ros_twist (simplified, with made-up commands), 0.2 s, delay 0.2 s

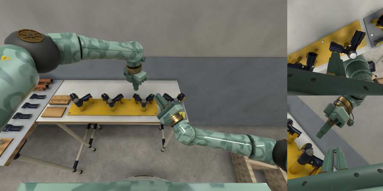R 464 -68 169, 86 50 12, 20 -53 82, 9. L 540 42 152, 0 -1 -100, -64 -77 1, 0. Base. Head 0 50. Camera 122 0 586, 64 0 -77, 0 -100 0

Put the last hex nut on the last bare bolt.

right_twist: {linear: {x: -0.010, y: -0.005, z: -0.013}, angular: {x: 0.06, y: 0.16, z: 0.16}}
right_gripper: {position: 0.000}
left_twist: {linear: {x: 0.000, y: 0.000, z: 0.000}, angular: {x: 0.00, y: 0.00, z: 0.00}}
left_gripper: {position: 0.000}
cmd_vel: {linear: {x: 0.000, y: 0.000}, angular: {z: 0.00}}
head: {pan: 0.00, tilt: 0.00}
